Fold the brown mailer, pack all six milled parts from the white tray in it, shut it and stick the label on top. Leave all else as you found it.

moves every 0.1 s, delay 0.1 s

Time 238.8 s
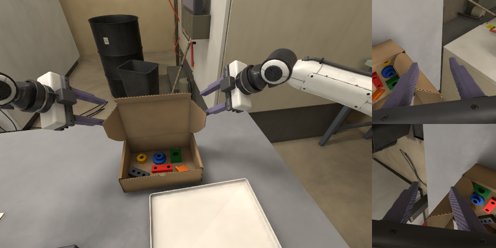C540 R514585374446568549503560420060e607545294 L436585362536568564476440577060e389574257 E490540

R485503481501480502500 L520503487502520499500
R482504481501475502500 L523504488502525498500
R480505481501470502500 L525505488502529498500
R482508480500468502500 L524508487501531499500
R486514476500468502500 L520514482500531499500
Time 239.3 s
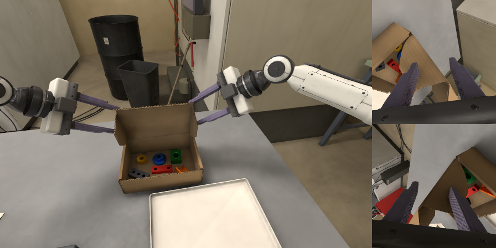C540 R506588364428566522535562429060e606550294 L448587354562564545509437577060e390575257 E490540

R492517473502471501500 L516518477501529500500
R496516470505475500500e492508503 L513517474505526501500
R500514472508478500500e498505500 L509514474508522502500
R504515478510480501500 L503515479511519503500
R508517486512482501497 L497517485512518503500
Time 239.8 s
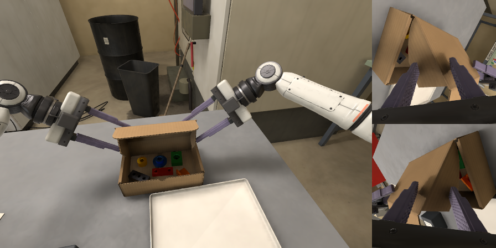C540 R503596350424564491562567459061e600556297 L455595342576563516544432558060e394576261 E490540

R512518492512483501508 L492517488512517503500
R513518494512483502500 L490517490512516502500
R510519494511485502500 L492517491511515502500
R506518493509488501500 L496517492509512502500
R504517493505493500500 L500517492
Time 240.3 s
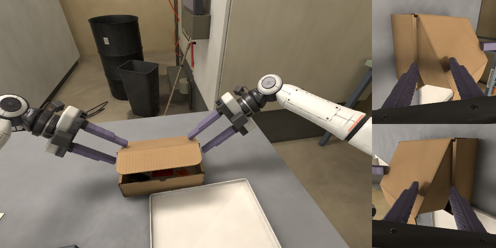C540 R508605346425564482566575494059e600561295 L451604336577564507560425526060e394579259 E490540

R504512494 L498512494501502500500
R508502497 L493502496
R515491501 L485491497
R524482505500500500504 L477481496
R525478505505497498500 L472478505503499502500
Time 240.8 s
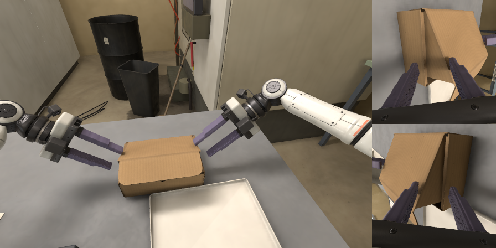C540 R514606344426564481566575499059e602563293 L447606333577564506561424522060e393580256 E490540

R515479502518487493500e507481501 L474482527510497506500
R505481500529478489500e502479505 L478487547515496510500
R502482499532473487504e499479506 L482489558517496512500
R503482499531470486497e495479508 L493494559517496511500
R503482500529468484500e491478510 L513504554513497509500
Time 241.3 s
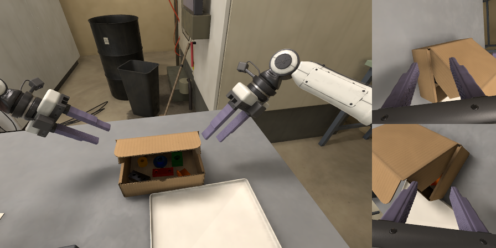C540 R520595345443582490568553550063e605553294 L434597353567570524571430509060e393570263 E490540

R501483500526468483500 L531514547509498506500
R500482500524467482507 L544520537505498504500
R498481499521465480500 L547522528
R494480498519464479500 L541519521
R484480497516466479500 L530514515
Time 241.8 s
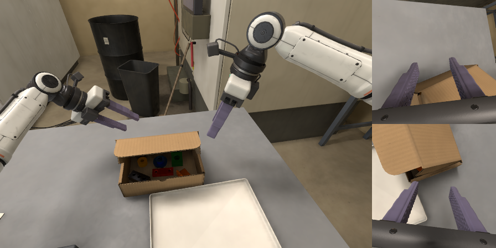C540 R520585344476597506527500596060e597542300 L453605374561572533576435504060e408567276 E490540

R469480495512470480500 L516507508
R455481493508477484500e443475516 L505502502
R446486493504488492500e444480511
R447490493e450487506
R455493494
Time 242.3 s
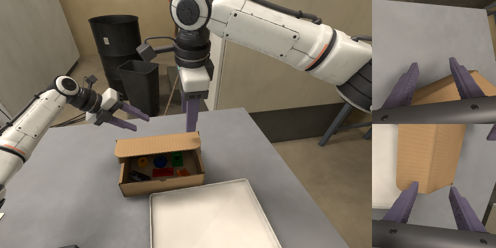C540 R499576341498599517483483597060e572530308 L459608376560572534576435504060e415567279 E490540

R467495495
R483497498 L500500500
hold
hold
hold
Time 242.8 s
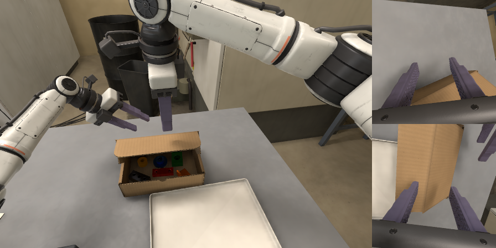C540 R487574340498599517484483597060e558527309 L459608376560572534576435504060e415567279 E490540

hold
hold
L500499500
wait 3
R503509490500501500530 L507511495500500500470
R505519481 L515522490500501500500e497515492
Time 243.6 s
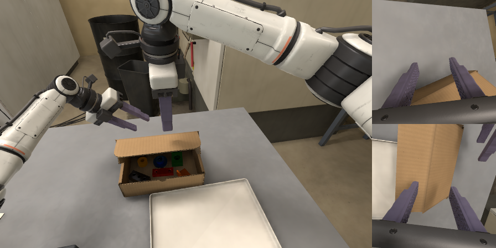C540 R487574340497598517484483597060e559527309 L459608376560572534576435504060e415567279 E490540

R504526484 L518529487
R501529492 L517528486
R501532493 L512523484
R501533491 L506515485
R501531494 L502507490
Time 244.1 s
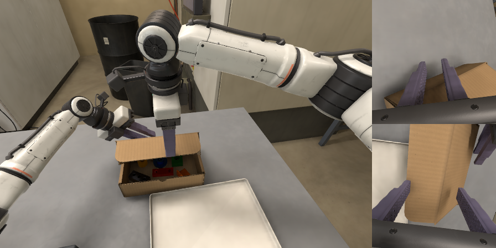C540 R489587333497598517485482597090e563535309 L467621369560572534576435503030e413577273 E490540

R500527500
R500523504e501508500
R499518506
R499515508
R499515509 L501501500
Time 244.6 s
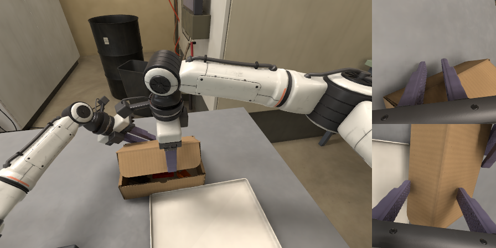C540 R489601333498599517485483597090e564541310 L467622367560572534576435503030e412579271 E490540

R499515509
R499514507
R500513504
R500512501
R500512500
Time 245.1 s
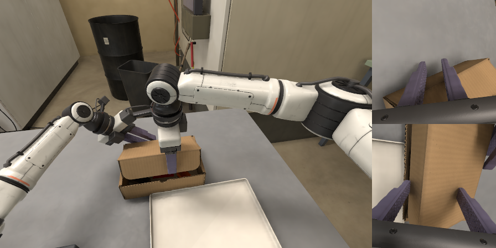C540 R488608336498599517485483597091e563545310 L467622367560572533576435503030e412579271 E490540

R500513499498500500497
R501513495492501499509
R502511492487501498500
R502509492488500498500
R501503494493500499500
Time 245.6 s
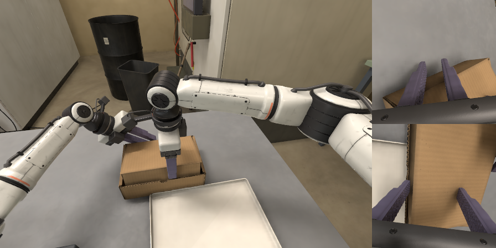C540 R488612335499600510485490598091e562547309 L467623367560572533576435503030e412579271 E490540

R501490496501500500500
R500477498506500501500
R499463503509500502500
R499460506508500501500e503476501
R499473505505500500500
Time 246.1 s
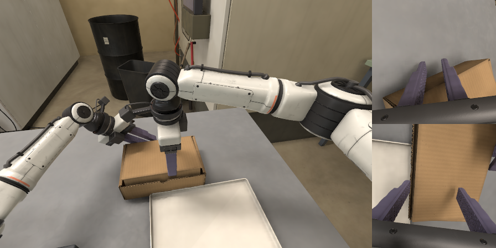C540 R489604334498599513485487598090e563544310 L467623367560572534576435503030e412579271 E490540

hold
L500501500
hold
R500500500500500500460 L499498500
R500500500500500500460 L495488504
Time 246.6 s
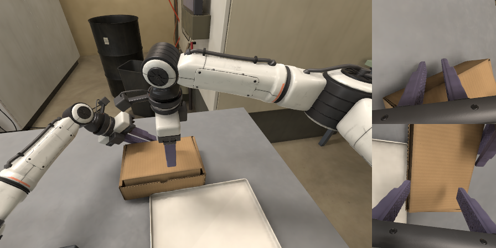C540 R488597335498598517485483597090e563540310 L467623367560572534576435503030e412580271 E490540

R499502500499500500460 L489476507
R495509498497499501500 L481464504
R490517495496498503460 L475456499
R489521494495498503460 L471452496
R491522496496498502466 L472453493502501501500
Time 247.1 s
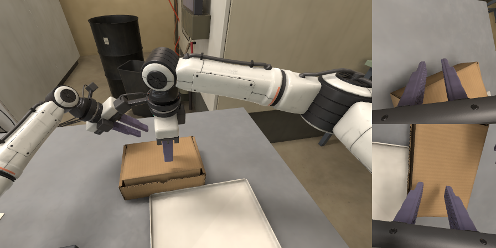C540 R486601334496599513484486598034e562542310 L460609368560572534576435503030e408573272 E490540

R494521498 L479469486512506508500
R497518499499500501500 L488485479523512515500
R499517499 L492494473530515519500e464516460
R500518500 L491493469532515520500
R501511500 L490493464532515520500
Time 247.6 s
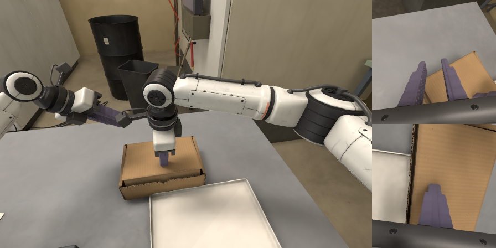C540 R483611333493599509483490598000e561548309 L449594360552571548585455475030e393574261 E490540

R501497500 L489494463531516519500
R510484508 L489494461529516519500
R524475522 L489492457527515520500
R536477532e523485500 L489492455525515521500
R541486537e526489498 L487495455523516521500
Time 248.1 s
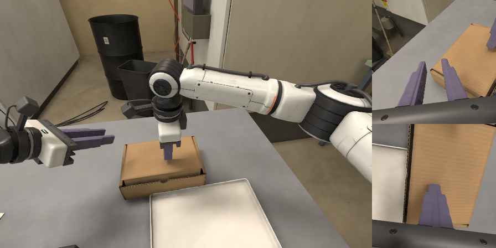C540 R488605337493599509483490598000e564546309 L443590338544554571580513441030e374574230 E490540

R536492533e520493498 L487496456521515521500
R526495524 L487497457518514520500
R517497515 L489498460515514519500
R508498508 L491499463512514516500
L492501465510512514500
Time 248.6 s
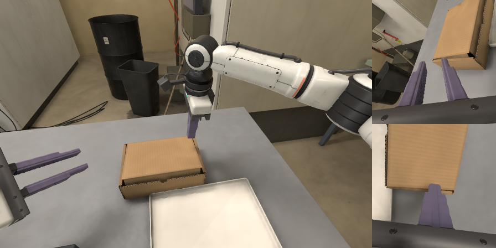C540 R505600352493599509483490598000e574541309 L436587315546544578547562437030e364540202 E490540

R500500500 L489501464510511514500
L487502458510513515500
L486504453510515515500
L486505452509515514500
L485506452509515512500e521470475
